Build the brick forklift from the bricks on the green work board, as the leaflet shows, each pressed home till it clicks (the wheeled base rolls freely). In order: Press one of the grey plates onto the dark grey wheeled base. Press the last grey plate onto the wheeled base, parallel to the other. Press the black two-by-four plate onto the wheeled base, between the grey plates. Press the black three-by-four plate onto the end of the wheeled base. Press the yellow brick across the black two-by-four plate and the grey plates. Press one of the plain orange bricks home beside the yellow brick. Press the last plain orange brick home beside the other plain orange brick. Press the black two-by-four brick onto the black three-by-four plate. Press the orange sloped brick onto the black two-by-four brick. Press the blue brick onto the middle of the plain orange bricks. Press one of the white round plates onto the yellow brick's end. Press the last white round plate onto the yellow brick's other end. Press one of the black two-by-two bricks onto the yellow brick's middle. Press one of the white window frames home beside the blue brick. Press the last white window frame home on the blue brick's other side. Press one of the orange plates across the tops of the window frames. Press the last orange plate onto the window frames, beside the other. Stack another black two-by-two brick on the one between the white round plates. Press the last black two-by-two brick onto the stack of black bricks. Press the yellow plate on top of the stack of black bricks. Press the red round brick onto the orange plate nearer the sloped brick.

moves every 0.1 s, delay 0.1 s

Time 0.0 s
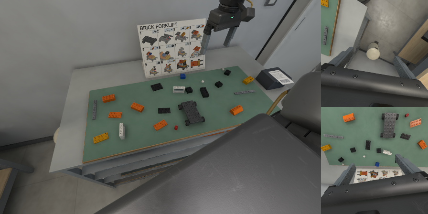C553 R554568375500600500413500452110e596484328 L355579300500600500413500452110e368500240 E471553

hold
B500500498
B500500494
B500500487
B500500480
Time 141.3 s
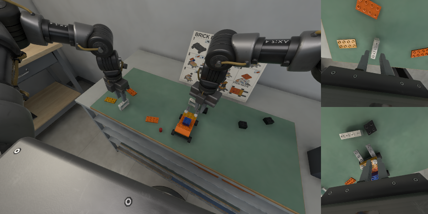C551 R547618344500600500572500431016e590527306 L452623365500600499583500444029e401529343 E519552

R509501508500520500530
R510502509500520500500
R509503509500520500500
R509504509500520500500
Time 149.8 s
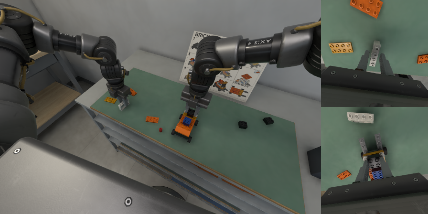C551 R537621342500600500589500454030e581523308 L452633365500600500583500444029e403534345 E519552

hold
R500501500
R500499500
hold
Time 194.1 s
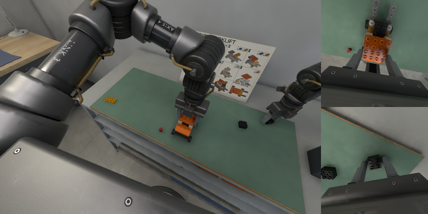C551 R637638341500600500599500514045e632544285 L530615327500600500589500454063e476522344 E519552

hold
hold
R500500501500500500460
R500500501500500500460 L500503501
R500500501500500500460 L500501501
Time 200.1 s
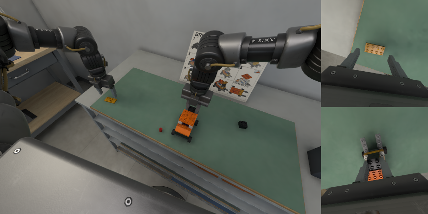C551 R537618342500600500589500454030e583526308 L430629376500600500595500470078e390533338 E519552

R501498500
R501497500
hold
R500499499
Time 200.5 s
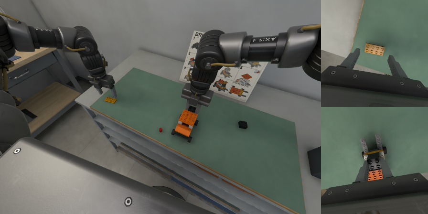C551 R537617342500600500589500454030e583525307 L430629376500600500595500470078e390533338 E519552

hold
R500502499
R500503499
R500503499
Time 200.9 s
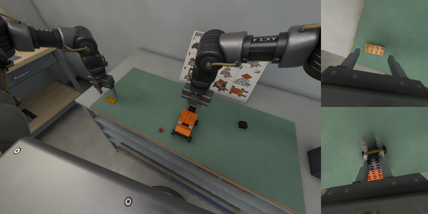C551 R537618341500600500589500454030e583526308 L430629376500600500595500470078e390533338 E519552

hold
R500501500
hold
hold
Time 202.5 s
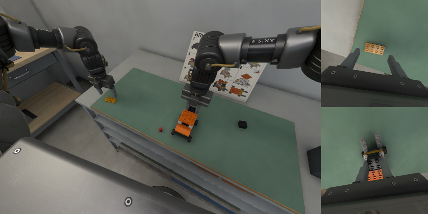C551 R537618342500600500589500454030e583526308 L430629377500600500595500470078e390534338 E519552

R500499501
hold
R499498498
R499499498
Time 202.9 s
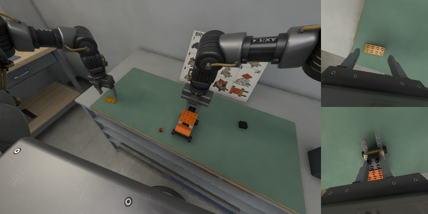C551 R537617341500600500589500454030e583526308 L430629376500600500595500470078e390533338 E519552

R500501499
R500504500
hold
hold
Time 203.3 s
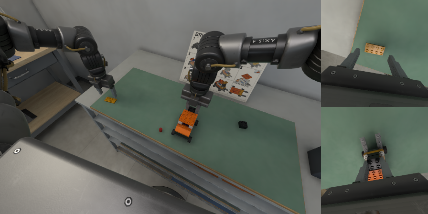C551 R537618341500600500589500454030e583526308 L430629376500600500595500470078e390533338 E519552

hold
hold
hold
hold
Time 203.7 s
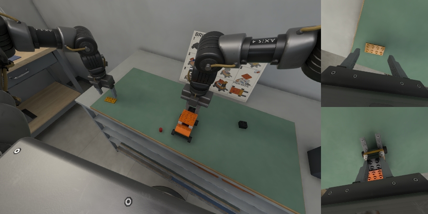C551 R537618341500600500589500454030e583526308 L430629376500600500595500470078e390533338 E519552

R500504500
R500506500
R500508500499500500500
R500509500
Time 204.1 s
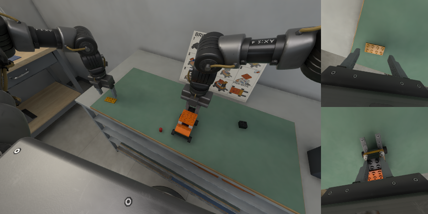C551 R537619342500600500589500454030e583527308 L430629377500600500595500470078e390533338 E519552

hold
hold
hold
hold
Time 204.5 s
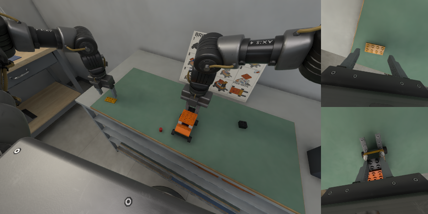C551 R537619342500600500589500454030e583527308 L430629377500600500595500470078e390534338 E519552

R501504500
R500501500500500500500
R500500500
R500500500500500500510
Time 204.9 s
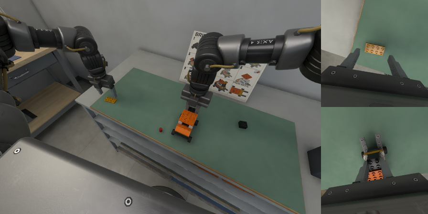C551 R537619341500600500589500454030e583527308 L430629376500600500595500470078e390533338 E519552

R500500500500500500508
hold
R500500499
hold
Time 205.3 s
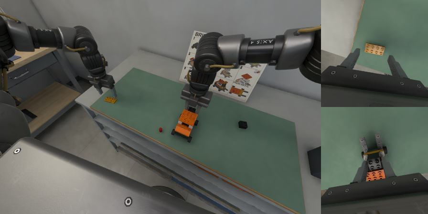C551 R537619341500600500589500454038e583527308 L430629376500600500595500470078e390533338 E519552

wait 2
R500491500
R502481500
R513472499500498500500
R528472497500496500507e523476487
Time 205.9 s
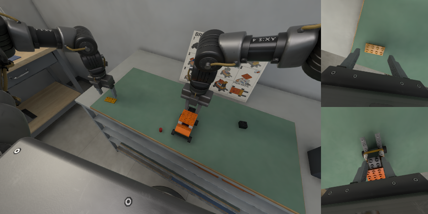C551 R537615341500600500589500454038e585523306 L430629376500600500595500470078e390533338 E519552

R545485495500494500500e536482484
R557501494500494500500
R562513493500494500500
R562516494500495500500
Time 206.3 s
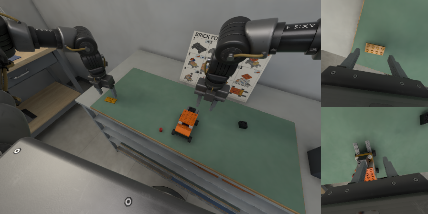C551 R555610340500600500592500461045e600519301 L430629376500600500595500470078e390533338 E519552

R562517494500494500500
R562517494500494500500
R562517494500494500500
R561517494500495500500e533508480
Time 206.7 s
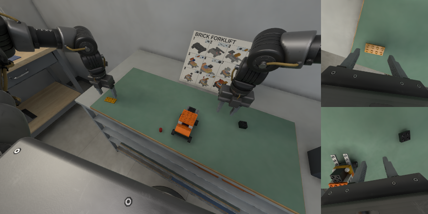C551 R578617337500600500595500468045e616523293 L430629376500600500595500470078e390533338 E519552

R557519494500495500500e528508482
R550521495500495500500
R536521496500495499500
R522519498500496499500
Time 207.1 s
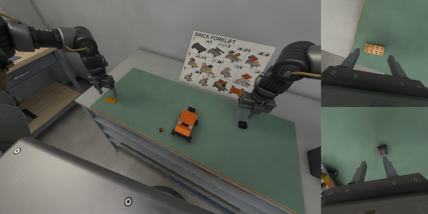C551 R600626335500600500597500475045e626527287 L430629376500600500595500470078e390534338 E519552

R510512499
hold
R500500500
hold
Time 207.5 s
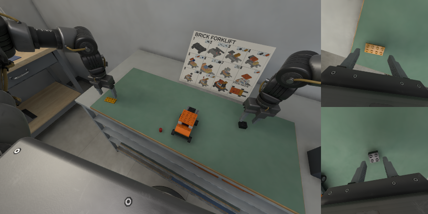C551 R603629335500600500597500477045e627529287 L430629376500600500595500470078e390534338 E519552

hold
R500510500
R499519500
R499526500
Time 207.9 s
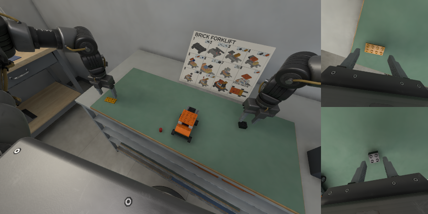C551 R603632335500600500597500477045e627531288 L430629376500600500595500470078e390534338 E519552

R500523500
R500515500
R500506500
hold
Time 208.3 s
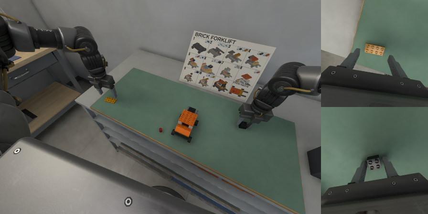C551 R603638335500600500597500477045e626536289 L430629376500600500595500470078e390534338 E519552

hold
R500500499500500500460
R500500500500500500460
R500500500500500500460
R500500500500500500460
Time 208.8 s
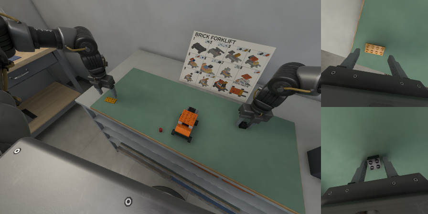C551 R603638335500600500597500477034e626536289 L430629376500600500595500470078e390534338 E519552

hold
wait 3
R497492500500501500500
R492484501500502500500
R479475502500503500500
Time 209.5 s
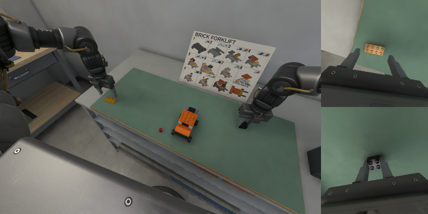C551 R602637335500600500597500476030e626534289 L430629376500600500595500470078e390534338 E519552

R466472503500504500500
R454471504500505500500
R448471505500505500500e473481515
R445472505500505500500e469481516
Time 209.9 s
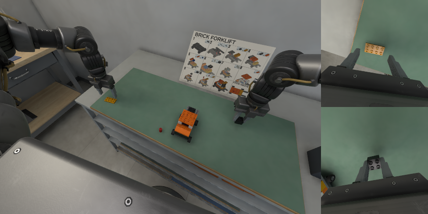C551 R589626337500600500596500471030e619528293 L430629376500600500595500470078e390534338 E519552

R444472506500505500500e465482517
R444474506500506501500e464485516
R443475505499505501500
R444476505499505500500
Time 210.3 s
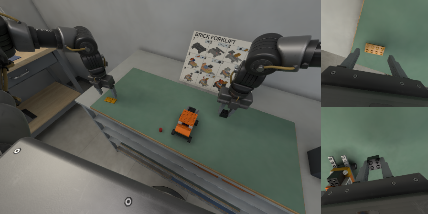C551 R568616339500600500593500464030e605521299 L430629376500600500595500470078e390534338 E519552

R443478506500505500500
R444483505500506500500
R449491505500505500500
R462500503500504500500
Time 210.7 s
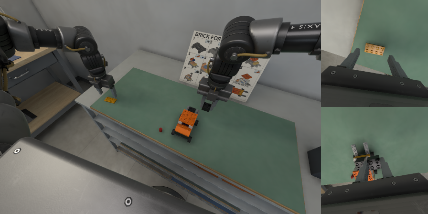C551 R546608341500600500591500458030e589518304 L430629376500600500595500470078e390533338 E519552

R476507502500503500500
R489507501501502501500
hold
R500500500
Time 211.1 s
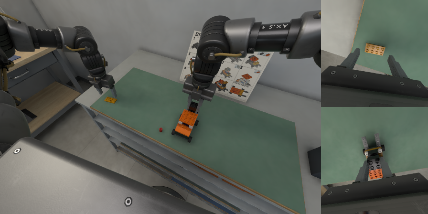C551 R537610341500600500589500454030e584520306 L430629376500600500595500470078e390533337 E519552

hold
hold
R500505500 L500505500
R501509501 L500511500
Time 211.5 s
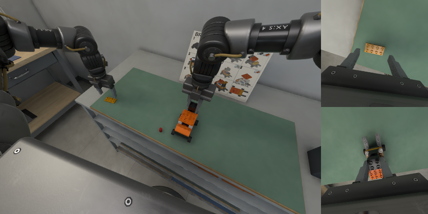C551 R537610341500600501589500454030e584521306 L430629376500600500595500470078e390534338 E519552

R501509501 L500518499e499515502
R501505501500501500500 L500522499
R500504499 L500521499
R500504499 L500516500
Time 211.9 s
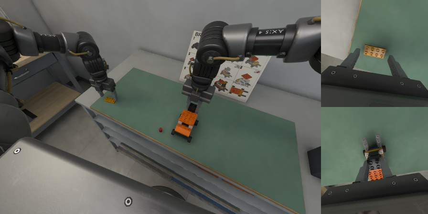C551 R537613342500600500589500454030e584523307 L429636376500600500595500470078e391539339 E519552

hold
L501503499
hold
hold
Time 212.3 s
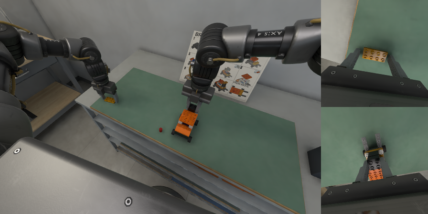C551 R537613342500600500589501454030e584523307 L430639376500600500595500469078e391540339 E519552

hold
R500503500
R500505499
R500507499499500500500
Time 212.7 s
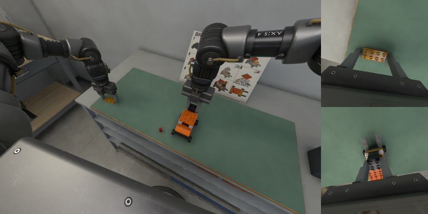C551 R537613342500600501589500454030e584523307 L430639376500600500595500470078e391540339 E519552

R500509499 L500500501
R501508500
hold
hold
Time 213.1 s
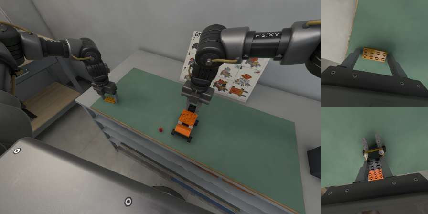C551 R537614342500600500589500454030e583524308 L430639376500600500595500470078e391540340 E519552

R501503500 L500500501500500500460
R501500501 L500500501500500500460
R501500501500500500500 L500500500500500500460
R500499500500500500510 L501500500500500500460
R500499499500500500508 L500500500500500500490
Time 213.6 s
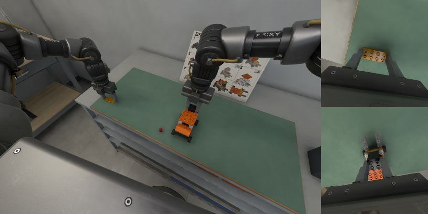C551 R537614342500600500589500454030e583523307 L430639376500600500595500470063e391540339 E519552

L500500500500500500490
L500500499500500500490
hold
hold
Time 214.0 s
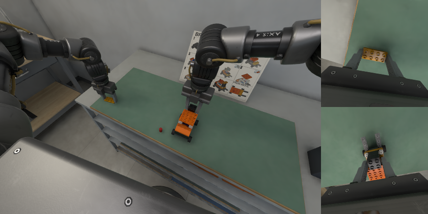C551 R537614342500600500589500454038e583523307 L430639376500600500595500470063e391540339 E519552

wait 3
R500492499 L503493499
R502483498 L508485498
R509473492e511477490 L521478494500501500500
R519470483500500500540 L534475488500502500500
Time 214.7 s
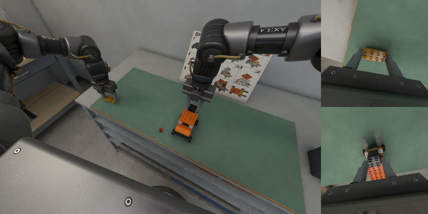C551 R538608340500600500589500453038e585519305 L433635375500600500595500469063e392538339 E519552

R532476473500499500540e534473480 L546475484500503500500
R541487466500500500540e543477476 L551476483499503500500
R547496461500500500540e548483473 L555477482499503500500
R547499460500500500540 L555478482
